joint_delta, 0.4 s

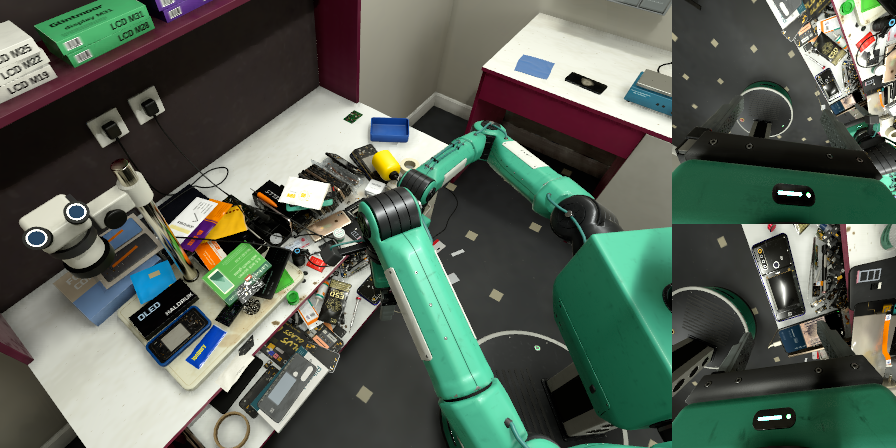R joints 38 75 -31 126 85 -96 7, 451 -377 143, 10 10 -99, 61 -79 -2, 90. L joints 111 -2 -74 65 -77 112 -108, 569 -101 424, 0 0 -100, 0 -100 0, 110. Torso joints 455. Camera 663 244 1089, -3 -60 -80, -100 9 -3

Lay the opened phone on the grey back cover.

R503389441440397514428500 L500500500500500500501500
